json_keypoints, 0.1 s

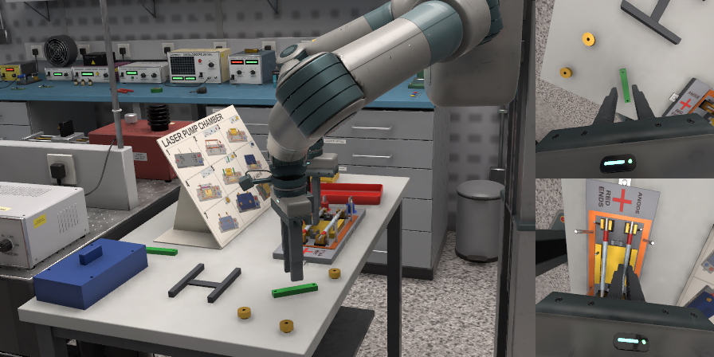R 399 -14 42, 0 -1 -100, 98 -21 0, 8. L 405 300 52, 0 0 -100, 41 -91 0, 34. Base. Camera 223 1533 633, 17 -94 -29, -99 -16 -5
{"right": {"points": [399.5, -13.2, 162.0, 385.5, -10.9, 42.0, 413.3, -16.8, 42.0]}, "left": {"points": [405.5, 299.9, 171.5, 416.6, 274.9, 51.6, 394.2, 324.4, 51.5]}, "base": [0.0, 0.0, 0.000]}

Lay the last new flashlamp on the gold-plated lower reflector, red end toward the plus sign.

{"right": {"points": [399.1, -12.6, 163.2, 377.8, -8.7, 43.2, 420.2, -17.8, 43.2]}, "left": {"points": [405.3, 299.8, 171.8, 416.5, 274.8, 51.8, 394.1, 324.3, 51.7]}, "base": [0.1, -0.1, 0.000]}
